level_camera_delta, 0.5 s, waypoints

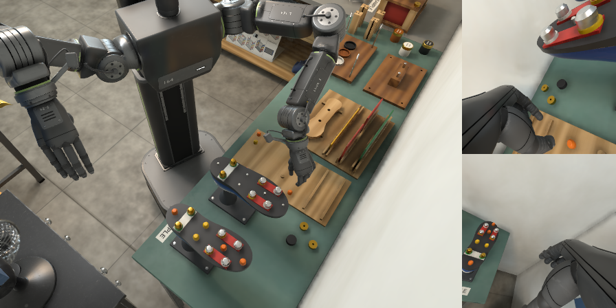R -284 539 361, 0 100 0, 52 0 -85, 81, tips 13 -10 103, 18 89 104, 3 90 105, -11 90 102, -24 88 86. L 211 896 510, 0 100 0, -38 0 92, 15, tips 13 -20 105, 13 -59 105, 5 -36 62, -8 -34 55, -18 -33 50. Base. Camera 1015, 1 83 55, 100 -2 0

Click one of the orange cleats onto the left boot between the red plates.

R500500500 L503563505500498500501t500500500i500500500m500500499r500500500l501500499 B500500500
